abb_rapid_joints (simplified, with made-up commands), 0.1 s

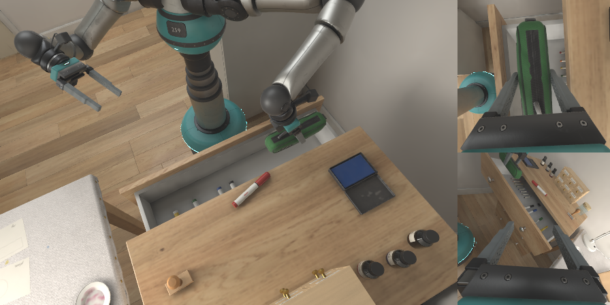R joints 33 43 -8 119 -79 83 -58, 379 -82 315, 18 86 -47, 91 4 42, 80. L joints -21 108 1 116 -90 87 165, 243 433 163, -28 28 -92, 70 71 0, 61. Torso joints 154. Camera 688 426 858, -41 -21 -89, -32 94 -8
T_ROB_R: MoveAbsJ [32.5,42.7,-7.6,118.8,-79.3,82.8,-57.8], v10, fine, tool0;
T_ROB_R: g_MoveTo 80.0;
T_ROB_L: MoveAbsJ [-20.9,108.2,0.6,115.6,-89.7,86.6,164.6], v10, fine, tool0;
T_ROB_L: g_MoveTo 60.8;
Set_torso [153.7];

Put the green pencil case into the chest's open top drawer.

T_ROB_L: MoveAbsJ [-30.4,108.3,4.2,114.0,-92.1,81.7,166.0], v400, fine, tool0;
T_ROB_L: g_MoveTo 56.1;
